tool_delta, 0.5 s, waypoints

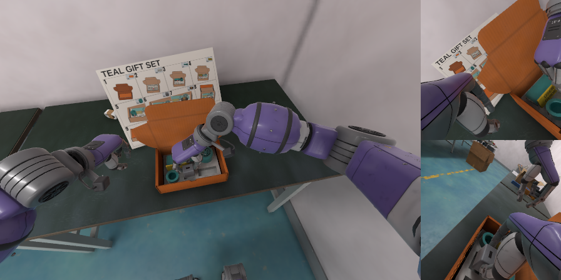R -74 484 244, -2 100 -1, -97 -3 -23, 19, tips 14 23 124, 15 70 125, 7 45 63, -10 43 55. L -247 415 235, 1 99 14, -6 14 -99, 6, tips 15 -32 124, 16 -63 125, 6 -43 74, -10 -40 66. Base. Head -11 53. Camera 557, 0 80 60, 100 0 0

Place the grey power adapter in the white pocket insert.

R501500513500500500485t500509498i500491498m500500500r500500500 L500500500500500500499t500500500i499501500m500500500r500500499 B500500500 E500499
